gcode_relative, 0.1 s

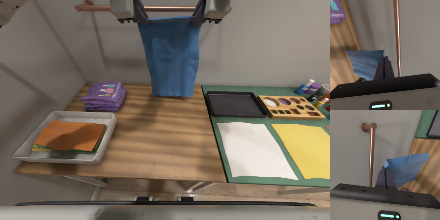R 641 -104 1183, 80 11 -59, -59 2 -80, 4. L 648 74 1183, 79 -17 -58, 59 -3 81, 3. Base. Head 0 50. Camera 147 0 1278, 64 0 -77, 0 -100 0

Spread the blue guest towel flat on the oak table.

T1 G91 G1 X0.4 Y0.4 Z-0.4 A0.0 B-0.2 C-0.2 S0.0
T2 G91 G1 X0.0 Y0.0 Z0.0 A0.0 B0.0 C0.0 S0.8
